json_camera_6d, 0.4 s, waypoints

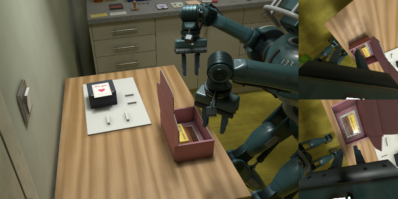R 152 -102 1129, 5 94 33, -100 6 -2, 33. L 189 76 890, 7 75 66, -84 -31 45, 43. Base. Camera 760, -5 -84 -54
{"right": {"position": [0.152, -0.102, 1.129], "rotation": [0.040, 0.326, -0.944, -0.998, 0.058, -0.022], "gripper": 0.033}, "left": {"position": [0.189, 0.076, 0.890], "rotation": [-0.542, 0.582, -0.607, -0.837, -0.312, 0.449], "gripper": 0.043}, "base": [0.000, 0.000, 0.000]}

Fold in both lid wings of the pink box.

{"right": {"position": [0.063, -0.103, 1.175], "rotation": [0.099, 0.025, -0.995, -0.988, 0.119, -0.095], "gripper": 0.033}, "left": {"position": [0.118, 0.046, 0.907], "rotation": [-0.043, 0.721, -0.692, -0.999, -0.013, 0.048], "gripper": 0.032}, "base": [0.000, 0.000, 0.000]}
